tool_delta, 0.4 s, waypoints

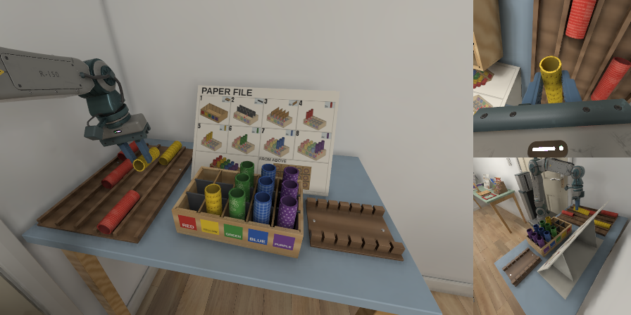R -264 317 493, 18 98 12, -98 19 -6, 29. Camera 427, 0 54 84, 100 1 0

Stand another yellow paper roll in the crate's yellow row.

R528427456525546444494
